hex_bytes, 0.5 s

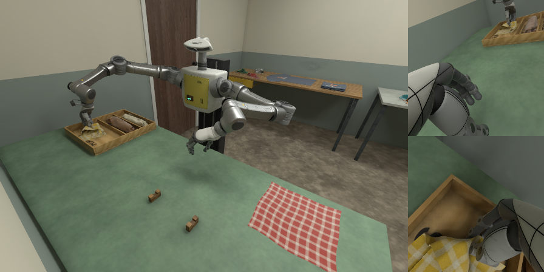R -713 555 1041, 23 94 -24, -76 33 57, 0, tips 18 49 132, 28 59 136, 6 59 135, -11 55 132. L -9 477 715, -16 96 24, 98 13 15, 43, tips 14 -21 134, 25 -80 136, 6 -80 135, -11 -81 131. Base. Camera 1410, 1 50 87, 100 -3 0

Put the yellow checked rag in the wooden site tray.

80A82981B7AE7DB7E8C857CE67886380E90B83C7FC8AD8268008967FE800800800800800800953800800800800800800800800800800800800800800800
